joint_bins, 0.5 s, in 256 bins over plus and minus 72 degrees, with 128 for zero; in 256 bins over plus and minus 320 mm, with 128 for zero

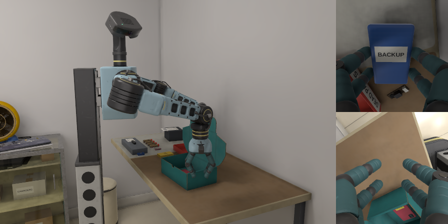R joints 87 101 -107 127 78 -74 -137, 320 -396 141, 0 0 -100, -97 26 0, 30, tips 19 -23 131, 19 23 131, -19 23 131, -19 -23 131. L joints 74 37 -101 52 -87 65 8, 572 336 38, 0 0 -100, 99 -13 0, 53, tips 19 33 131, 19 -36 131, -19 -36 131, -19 33 131. Torso joints 768. Base. Camera 10 -1332 541, 20 97 -17, 98 -20 -1

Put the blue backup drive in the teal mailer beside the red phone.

128 128 128 128 128 128 128 68 128 128 128 128 128 128 128 128 128 128 128 128 143 155 128 180 120 140 154 87 128 128 128 128 128 128 128 128 128 128 128 128 128 128 128 128
